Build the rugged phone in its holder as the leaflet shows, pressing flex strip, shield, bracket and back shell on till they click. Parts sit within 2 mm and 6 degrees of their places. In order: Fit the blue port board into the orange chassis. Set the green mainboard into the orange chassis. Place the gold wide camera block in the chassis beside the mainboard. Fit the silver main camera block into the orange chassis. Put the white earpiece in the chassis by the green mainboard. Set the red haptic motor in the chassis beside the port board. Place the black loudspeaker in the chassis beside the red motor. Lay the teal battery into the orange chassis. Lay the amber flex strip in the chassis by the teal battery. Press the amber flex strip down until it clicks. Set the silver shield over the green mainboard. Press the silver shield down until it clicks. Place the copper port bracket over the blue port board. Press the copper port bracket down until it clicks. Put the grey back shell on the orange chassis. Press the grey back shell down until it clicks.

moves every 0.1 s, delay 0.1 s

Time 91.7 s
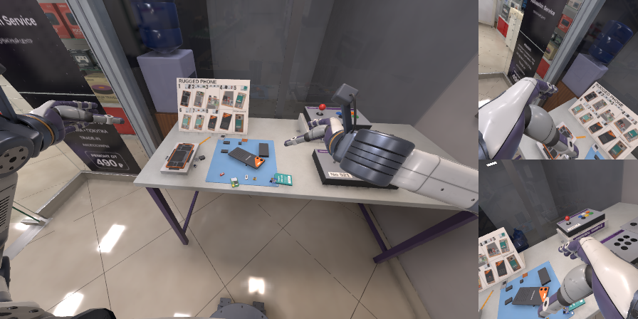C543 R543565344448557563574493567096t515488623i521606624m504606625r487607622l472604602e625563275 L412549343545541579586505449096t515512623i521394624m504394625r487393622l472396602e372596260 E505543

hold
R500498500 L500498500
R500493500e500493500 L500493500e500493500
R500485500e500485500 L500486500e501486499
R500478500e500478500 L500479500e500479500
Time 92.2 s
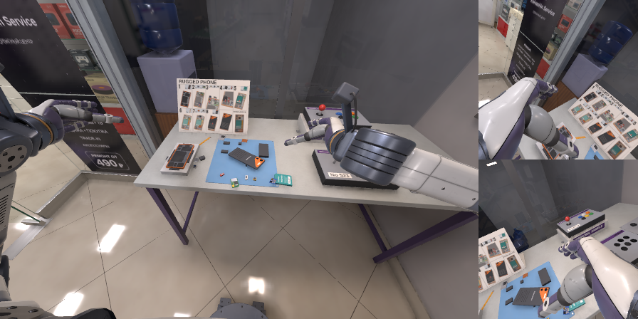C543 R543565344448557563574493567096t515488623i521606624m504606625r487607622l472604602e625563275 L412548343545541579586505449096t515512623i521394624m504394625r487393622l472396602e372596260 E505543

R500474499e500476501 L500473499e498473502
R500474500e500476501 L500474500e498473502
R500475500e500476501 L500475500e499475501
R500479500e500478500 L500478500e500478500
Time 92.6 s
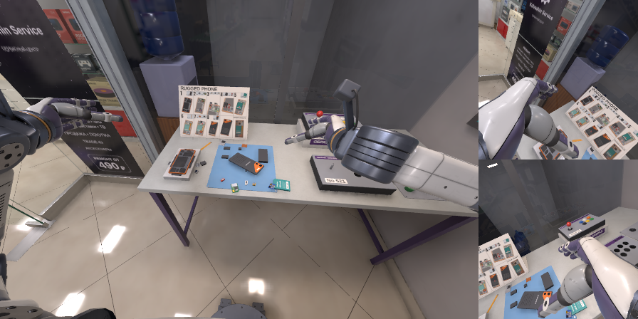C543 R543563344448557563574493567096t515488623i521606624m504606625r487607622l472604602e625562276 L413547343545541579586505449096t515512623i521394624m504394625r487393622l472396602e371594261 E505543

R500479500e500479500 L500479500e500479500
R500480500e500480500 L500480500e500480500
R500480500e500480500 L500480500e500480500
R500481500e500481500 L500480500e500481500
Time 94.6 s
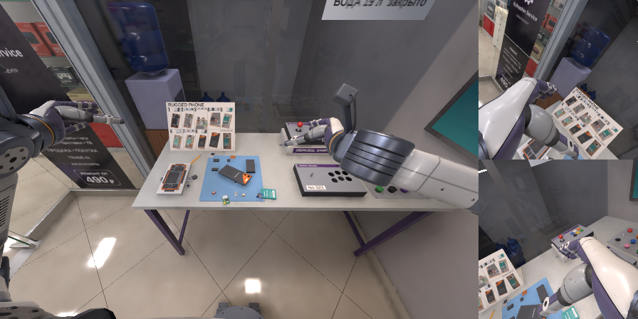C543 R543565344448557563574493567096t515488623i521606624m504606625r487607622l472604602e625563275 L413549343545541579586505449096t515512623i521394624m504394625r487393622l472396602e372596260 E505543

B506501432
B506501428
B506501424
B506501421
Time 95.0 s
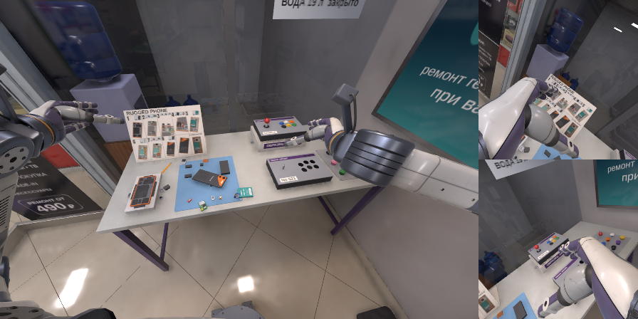C543 R543565344448557563574493567096t515488623i521606624m504606625r487607622l472604602e625563275 L413549343545541579586505449096t515512623i521394624m504394625r487393622l472396602e372596260 E505543

B506502418
B506503421
B506503422
B505503426
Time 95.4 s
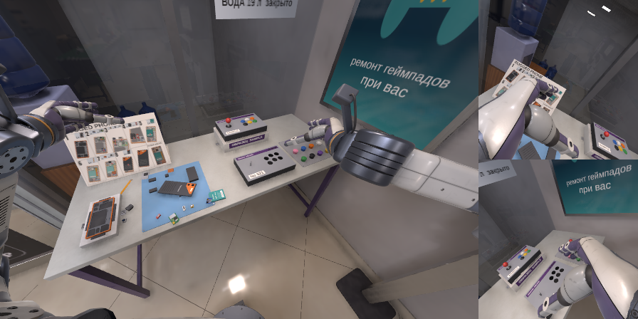C543 R543565344448557563574493567096t515488623i521606624m504606625r487607622l472604602e625563275 L413549343545541579586505449096t515512623i521394624m504394625r487393622l472396602e371596260 E505543

B505503430
B504503437
B503503446
B503502455
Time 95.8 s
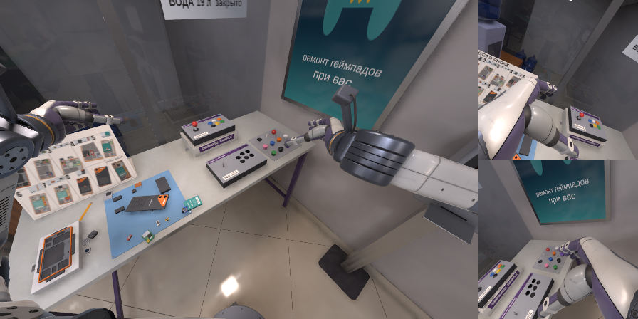C543 R543565344448557563574493567096t515488623i521606624m504606625r487607622l472604602e625563275 L412549343545542579586505449096t515512623i521394624m504394625r487393622l472396602e371596260 E505543

B502502466
B501502477
B501500488
hold
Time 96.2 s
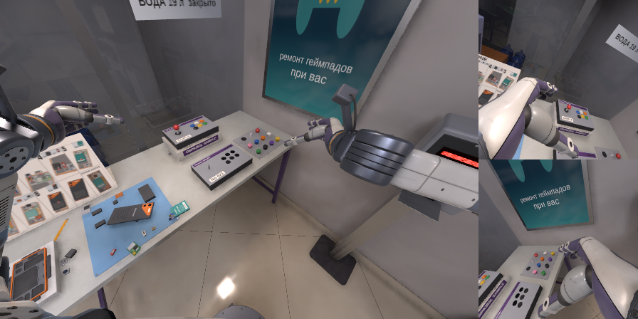C543 R543565344448557563574493567096t515488623i521606624m504606625r487607622l472604602e625563275 L413549343545541579586505449096t515512623i521394624m504394625r487393622l472396602e372596260 E505543

hold
hold
hold
hold
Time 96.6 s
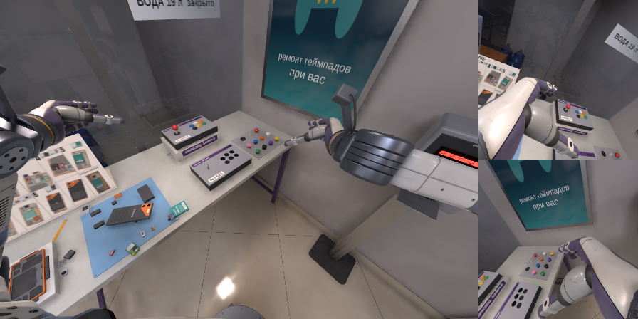C543 R543565344448557563574493567096t515488623i521606624m504606625r487607622l472604602e625563275 L413549343545541579586505449096t515512623i521394624m504394625r487393622l472396602e372596260 E505543

hold
E503500
E519501
E549503
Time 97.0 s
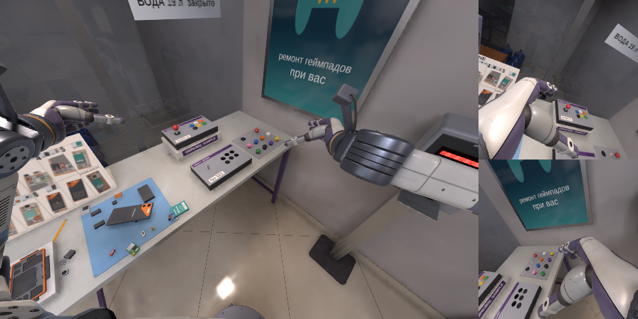C543 R545565343449557564575493565096t515488623i521606624m504606625r487607622l472604602e626563273 L415549344546541579585505448096t515512623i521394624m504394625r487393622l472396602e372596262 E506543

E583504
E613506
E630507
E633507
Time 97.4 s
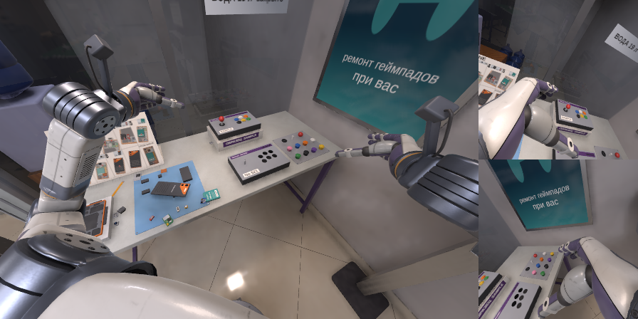C544 R587565316479557579595493530096t515488623i521606624m504606625r487607622l472604602e633562219 L468548368574541554557505418096t515512623i521394624m504394625r487393622l472396602e396595310 E530545

E621506
E594504
E558503
hold
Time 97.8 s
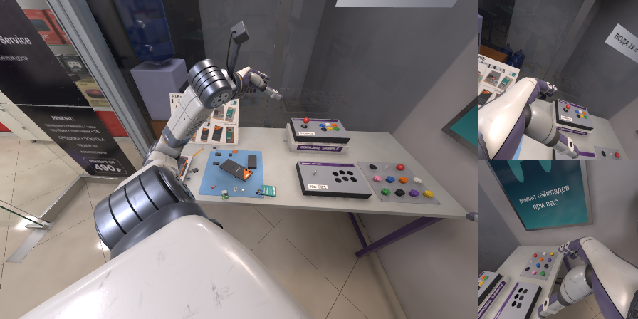C546 R616564269515557581599493486096t515488623i521606624m504606625r487607622l472604602e616562162 L531548368590541517516505401096t515512623i521394624m504394625r487393622l472396602e441595346 E555546

hold
hold
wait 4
Li499500500m500507500r500502500
Li497500500m500533494r500520501l501508504
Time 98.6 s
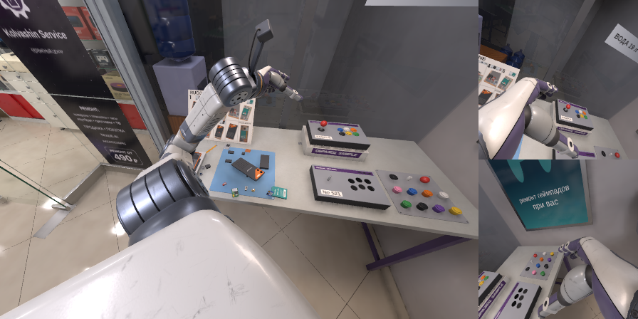C546 R617564265518557580598493482096t515488623i521606624m504606625r487607622l472604602e613562158 L536548367590541513512505401096t515512623i521394624m504394625r487393622l472396602e446595348 E557546

Li495500500m501556473r501552487l503537506
Li495500500m502551457r502563458l507561486
Lm502528460r502543447l506554461
Lm501508478r502515460l505528455
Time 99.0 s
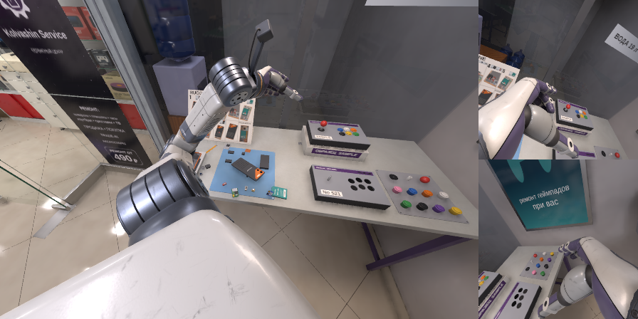C546 R617564265518557580598493482096t515488623i521606624m504606625r487607622l472604602e613562158 L536548367590541513513505401073t515512623i516395624m505453592r489455596l476448601e446595348 E557546

Lm501503491r501501486l501504473
Lm500501494r500500498l500500491
Lm500500496r500500498
Ll500500498
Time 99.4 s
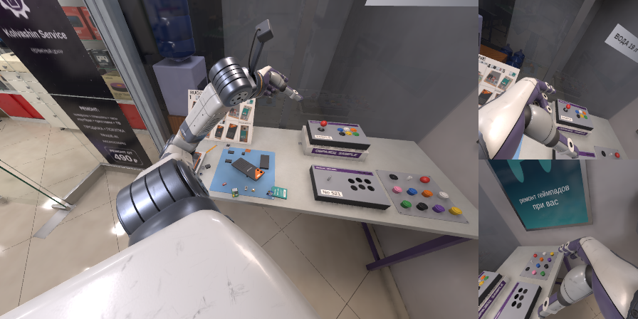C546 R617564265518557580598493482096t515488623i521606624m504606625r487607622l472604602e613562158 L536548367590541513513505401072t515512623i515395624m506457575r490460570l479461564e446595348 E557546

hold
L502506500500502501500t500491502i500515502r500500498l500499497
L508519499499506505500t500488501i500517498
L513535497499512509500t500488501i500515496
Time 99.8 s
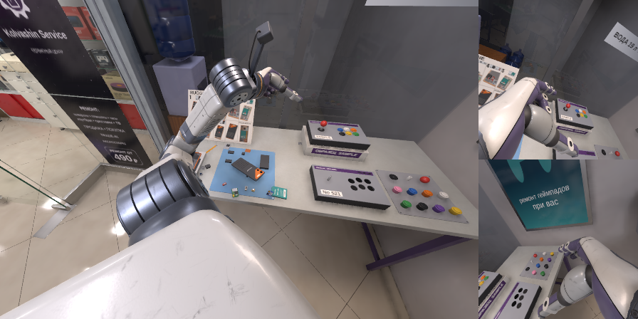C546 R617564265518557580598493482096t515488623i521606624m504606625r487607622l472604602e613562158 L537551366589544510509505400058t515505625i515408625m506456574r490460566l478461560e445597347 E557546

L517550495499517512500t500490498i500512485
L516561493498519512500t500490493i501511485
L513565491498520511500t500488485i501510489e482523472
L509565489498519509500t500490484i501509495e479521470
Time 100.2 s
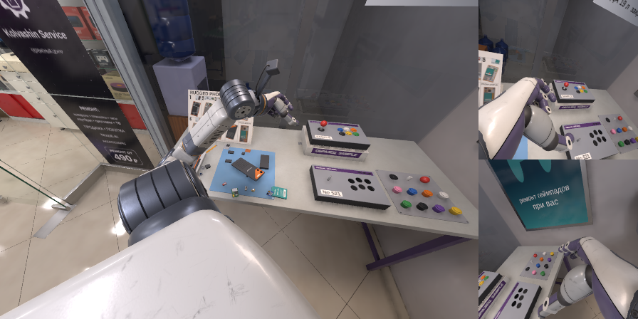C546 R617564265518557580598493482096t515488623i521606624m504606625r487607622l472604602e613562157 L544575363580558487482502402035t516490618i516423609m506456574r490460566l478461560e440606338 E557546

L504565487499518506500t501489488i501503499e478519467
L499565486499516504500t500494497i500502499
L494565485499514503500t500493499i501507498m500500498r500499499l500500498
L489564485500512502500t500496499i500502500m500501500r500499500l500500499
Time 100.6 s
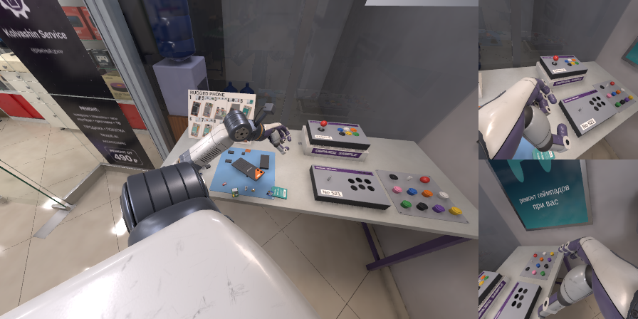C546 R617564265518557580598493482096t515488623i521606624m504606625r487607622l472604602e613562157 L543602356571563467459498409023t516480608i517428607m506456574r490460566l478461560e431613323 E557546

L484564485500510501500t501497499m500500501
L479561485501507500500t501497498i501503499m500500501
L475560484502505500500t500501500i500499501r500501500
L476560488505504500500t500501500
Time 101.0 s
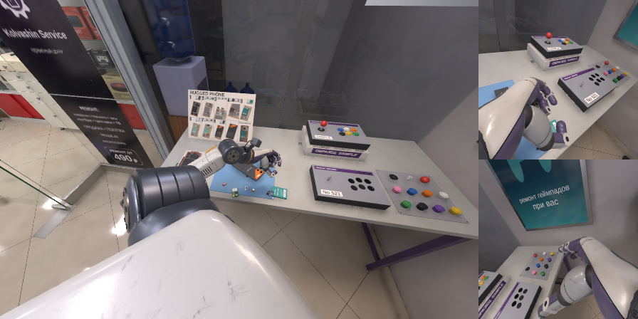C546 R617564265518557580598493483096t515488623i521606624m504606625r487607622l472604602e613562157 L535629350566564460449499414017t517476606i518432607m506457574r490459566l478461559e420615306 E557546

L486559499511505500500t500501500
L496559508516507500500
L501559512519507499500
L501551512517506499500
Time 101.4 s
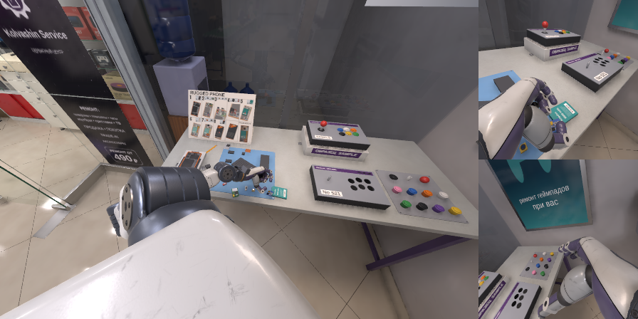C546 R617564265518557580598493482096t515488623i521606624m504606625r487607622l472604602e613562158 L532654351564570468442516420019t517477606i517429608m506456574r490460566l478461559e418614303 E557546

L499530507510503500500
L499511502504501500500
hold
hold
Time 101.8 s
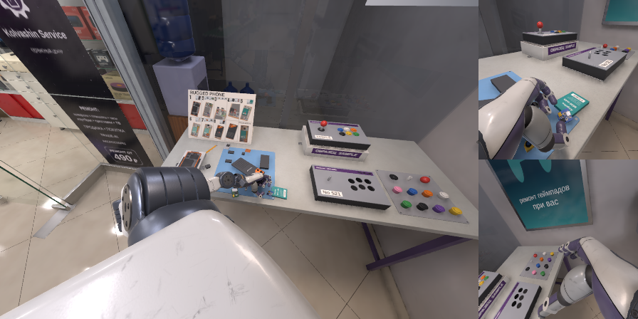C546 R617564265518557580598493482096t515488623i521606624m504606625r487607622l472604602e613562158 L531662353563573473440524424019t517477606i517429608m506456574r490460566l478461559e419615305 E557546

hold
hold
L508503498497500503500t500499501i500501500
L515507495495499506500
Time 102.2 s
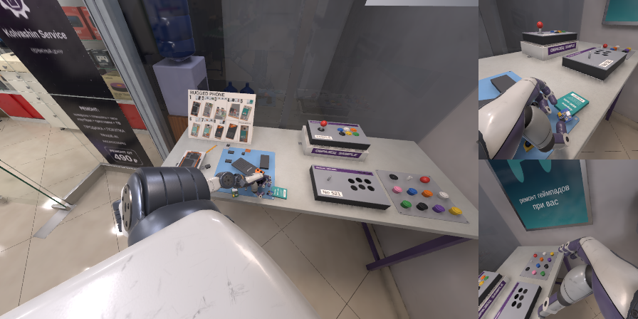C546 R617564265518557580598493482096t515488623i521606624m504606625r487607622l472604602e613562158 L533662353562573472440521423019t517477606i517429608m506456574r490460566l478461559e420615305 E557546

L514511496496499506500
L508512498498499504500
L503508499499500502500
hold
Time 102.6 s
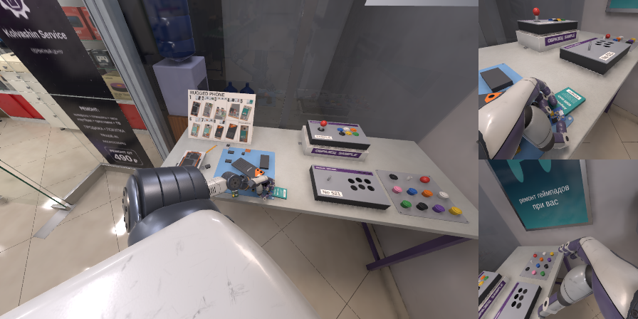C546 R617564265518557580598493482096t515488623i521606624m504606625r487607622l472604602e613562158 L536666352558576469439515422018t517476607i517430608m506456574r490460566l478461559e424619306 E557546

hold
Lt501496500i501505500
L500500500
Li500505500
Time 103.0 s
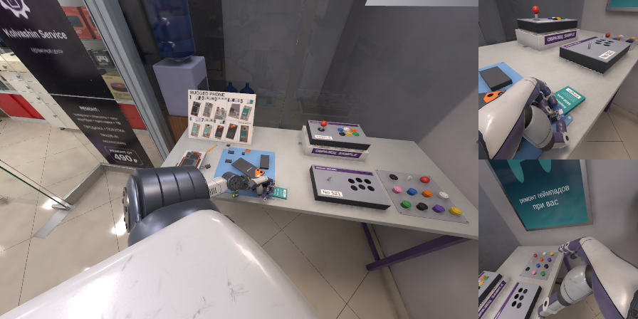C546 R617564265518557580598493482096t515488623i521606624m504606625r487607622l472604602e613562158 L536666351558576469439514422014t517474607i518434608m506457574r490460566l478461559e424619306 E557546

Lt500497500i500505500
Lt499501499i500502499
Lt500499498i501504498m500500498r500499499l501500499
Lt500498498m500500497r500500497l501500497
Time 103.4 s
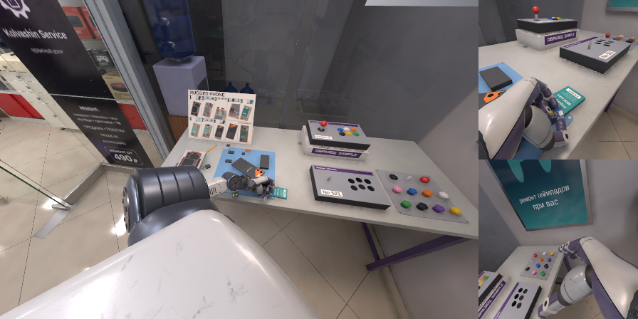C546 R617564265518557580598493482096t515488623i521606624m504606625r487607622l472604602e613562158 L536666352558576469439514422013t517474607i518435608m506457574r490460566l478461559e425619306 E557546

Lt501495498i501504498m500500497
Lt500496498m500500497r500500497
Lm500500497r500500497l500500498
Li500506498m500500497l500500498
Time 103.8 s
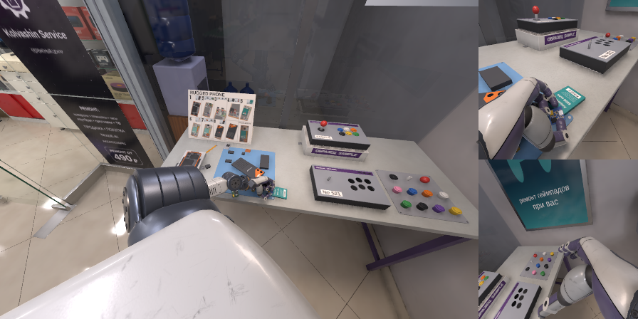C546 R617564265518557580598493482096t515488623i521606624m504606625r487607622l472604602e613562158 L536666351558576469439514422012t518473607i518434608m506456570r490460562l479461556e424619306 E557546

Lt499497499m500500497r500500497l500499498
L500498500
L500493500m500500497r500499498l500499498
L499482500
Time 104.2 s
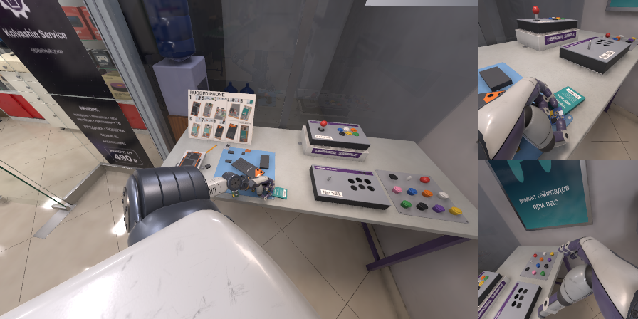C546 R617564265518557580598493482096t515488623i521606624m504606625r487607622l472604602e613562158 L536665351558576469439514422013t517473607i517435608m506456567r490460559l479459554e424619305 E557546

L496472501500501500500
L481470505501505501500m500499499r499499499
L465477510501510503500e470460524
L454487514502514504500e471460519
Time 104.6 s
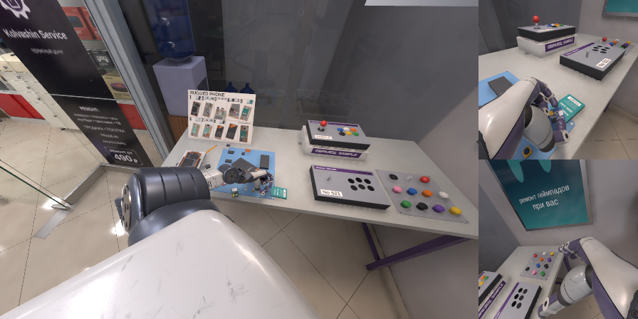C546 R617564265518557580598493482096t515488623i521606624m504606625r487607622l472604602e613562158 L529655353554577466434514426013t517473607i517435608m506456565r490459558l478459553e416610311 E557546

L449496516502515504500e479473506
L448500515502515503500e486486497
L448500515502515503500
L447500515503516503500
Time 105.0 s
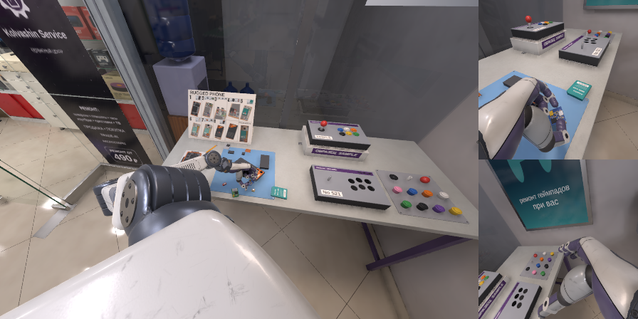C546 R617564265518557580598493483096t515488623i521606624m504606625r487607622l472604602e613562158 L507653359542581459419513442013t517473607i517435608m506456565r490459558l478459553e409601311 E557546

L447501515503516503500
L447501515503516503500
L446501515503515503500
L447501515503515503500
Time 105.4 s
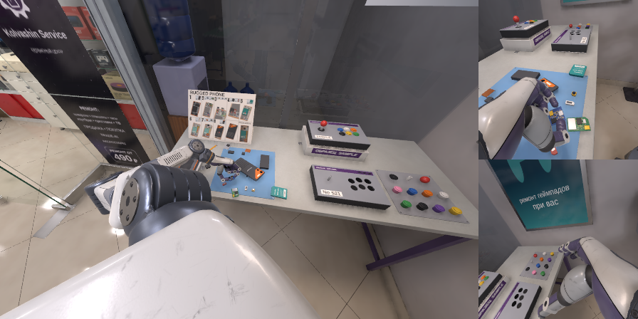C546 R617564265518557580598493482096t515488623i521606624m504606625r487607622l472604602e613562157 L484653365529584455408512462013t517473607i517435608m506456565r490459558l478459553e408598312 E557546

L447502514503516503500e499486515
L447502514503516503500e501485518
L446502515503516503500e503486518
L446502515504515503500e504487519
